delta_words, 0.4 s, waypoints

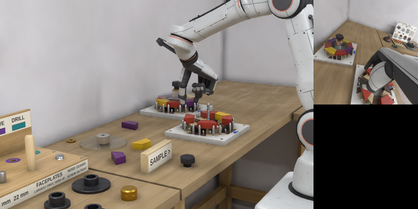R 120 391 1774, -18 96 21, 75 0 66, 26, tips 21 33 177, 21 100 178, 9 62 105, -14 57 93, -30 56 85. Base. Camera 503, 0 22 97, 100 1 0

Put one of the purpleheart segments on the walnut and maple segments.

R left 162 down 13 away 12 tipaway 6 ccw 8 tipleft 2 close 1t500500500i500499500m500500501r500500500l500500500 B500500500
